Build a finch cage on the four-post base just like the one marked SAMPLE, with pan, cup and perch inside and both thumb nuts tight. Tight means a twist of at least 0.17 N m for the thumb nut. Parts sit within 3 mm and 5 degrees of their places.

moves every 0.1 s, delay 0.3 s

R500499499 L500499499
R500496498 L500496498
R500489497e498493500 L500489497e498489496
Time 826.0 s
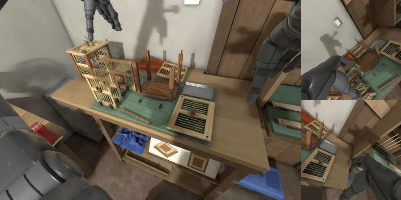C543 R555545306500600500560500580096t515488623i521606624m504606625r487607622l472604602e599512235 L460527366500600500440500420096t515512623i521394624m504394625r487393622l472396602e396520304 E537537

R499480497501500500500e497485499 L500480496501500500500e497478494
R499473497e495479497 L499472496e497470493
R500471498e494477498 L499470497e500468494
R501472499e494477498 L500471499e501468494
R501477499e495479498 L502476500e500473496
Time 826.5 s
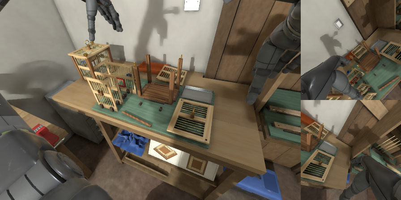C542 R556544307500600500560500580096t515488623i521606624m504606625r487607622l472604602e600515236 L461527367500600500440500420096t515512623i521394624m504394625r487393622l472396602e397521304 E537537

R501480500e496480498 L502479500e499475497
R501479500e496480499 L502478500e499475497
R502479500e497480499 L501479500e500475498
R502482500500500500500e498481499 L501481500e499477498
R502488500e499484500 L501487500e498482500
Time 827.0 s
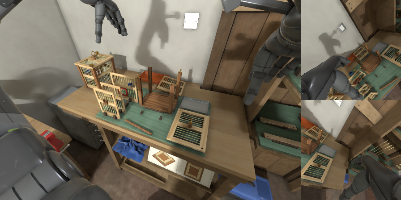C540 R560545312500600500560500580096t515488623i521606624m504606625r487607622l472604602e602516239 L466527373500600500439500420096t515512623i521394624m504394625r487393622l472396602e401517307 E537537

Re500493501 L502495500500500500500
hold
hold
hold
hold
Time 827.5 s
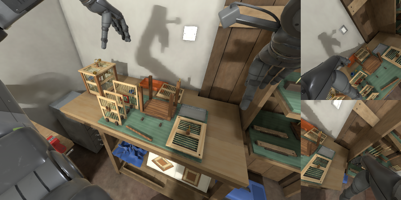C539 R562548315500600500560500580096t515488623i521606624m504606625r487607622l472604602e603518241 L468531376500600500439500420096t515512623i521394624m504394625r487393622l472396602e403517309 E537537

B501500500
B509500500
B523500500
B536500500
B546500500
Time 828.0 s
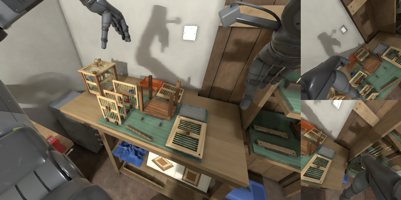C539 R562548315500600500560500580096t515488623i521606624m504606625r487607622l472604602e603518241 L468530375500600500439500420096t515512623i521394624m504394625r487393622l472396602e403517309 E537537

B551500499
B551500499
B543500500
B532500500
L496496493 B517500500
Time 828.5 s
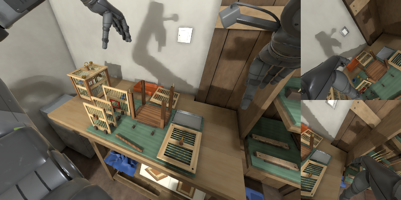C539 R562548315500600500561500580096t515488623i521606624m504606625r487607622l472604602e601518239 L468531376500600500439500420096t515512623i521394624m504394625r487393622l472396602e401517307 E537537

hold
hold
R500499497500500500500
hold
hold
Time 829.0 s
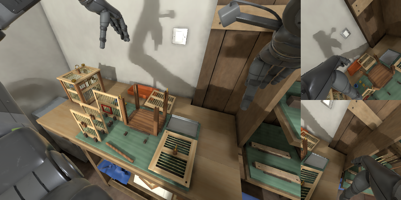C539 R561548314500600500560500580096t515488623i521606624m504606625r487607622l472604602e603518240 L467530374500600500439500420096t515512623i521394624m504394625r487393622l472396602e401518308 E537537

hold
R501499500
hold
hold
hold
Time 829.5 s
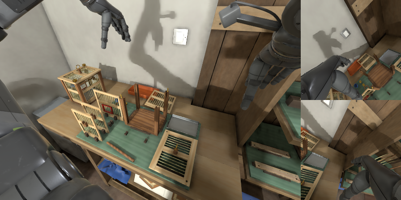C539 R562548315500600500560500580096t515488623i521606624m504606625r487607622l472604602e603518241 L468530376500600500439500420096t515512623i521394624m504394625r487393622l472396602e402517309 E537537

hold
L500499499
L498499499500499500500
L495500499499497499500
L491500500498495498500
L487501500498494497500e493505496
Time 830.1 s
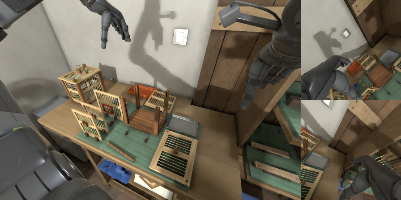C539 R562548315500600500560500580096t515488623i521606624m504606625r487607622l472604602e603518241 L468530375500600500439500420096t515512623i521394624m504394625r487393622l472396602e402518309 E537537

L485501500498493496500e491506494
L483503499497492496500e491509495
L481504499496491496500e491511496
L480506500495490495500e490513495
L479507500495489494500e489514495
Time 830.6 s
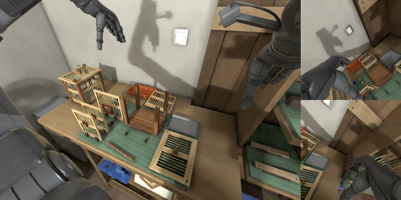C539 R562548315500600500560500580096t515488623i521606624m504606625r487607622l472604602e603518241 L462531376505600497447500415096t515512623i521394624m504394625r487393622l472396602e399520307 E537537

L479509500494489493500e489516495
L480511500493489493500e489518496
L482514500492488492500e490520497
L484515500492488492500e491521498
L487517500491489492500e493522500
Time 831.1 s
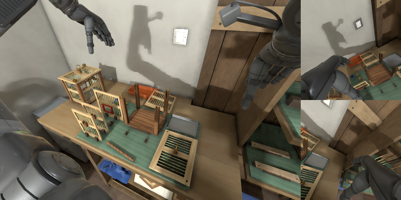C539 R562548315500600500560500580096t515488623i521606624m504606625r487607622l472604602e603518241 L452535376517598490463497407096t515512623i521394624m504394625r487393622l472396602e394527305 E537537

L491517500490489492500e495521502
L495518500490490493500e497521504
L499518501490490493500e499523507
L503517502490491493500e502523510
L508516502490491494500e504522512
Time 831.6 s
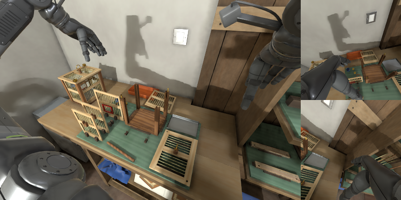C539 R562548315500600500560500580096t515488623i521606624m504606625r487607622l472604602e604518241 L444544376534592481482486403096t515512623i521394624m504394625r487393622l472396602e390538304 E537537

L512514502490492495500e506519513
L516511502491493495500e507515515
L521511503491495496500e510513517
L530509505493499498500
Re498499501 L545509507497504501500e524509528
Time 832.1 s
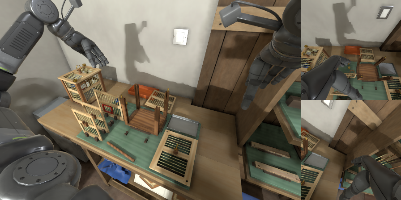C539 R562548315500600500560500580096t515488623i521606624m504606625r487607622l472604602e604518241 L447552377549582472495470405096t515512623i521394624m504394625r487393622l472396602e391549309 E537537

L563508509502511503500e533506535
Re498498501 L578503507507517506500e541497538
L583500502510519508500e545490536
Re498498501 L581493496513519509500e546482530
Re499502502 L574490491514517509500e544477523
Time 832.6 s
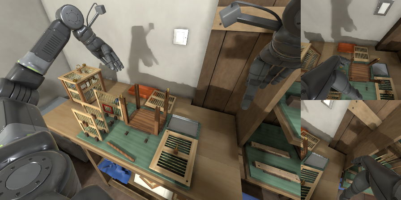C539 R562548315500600500560500580096t515488623i521606624m504606625r487607622l472604602e604518241 L471558381548579463490463408096t515512623i521394624m504394625r487393622l472396602e407554326 E537537

L564487487513514509500e539473516
L554486485512510508500e533473510
L544487485511507507500e528471505
L538489486510506507500e525472502
L531489487509504506500e521473499
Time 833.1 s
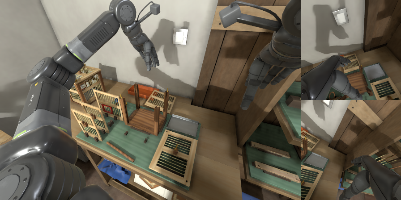C539 R562548315500600500560500580096t515488623i521606624m504606625r487607622l472604602e603518241 L505555378524592469468478408096t515512623i521394624m504394625r487393622l472396602e425544337 E537537

L526489488509503506500e519473497
L521490490509502506500e516475495
L517490492509502505500e514478495
L514491493508501504500e511481494
L510492494507501504500e509483494
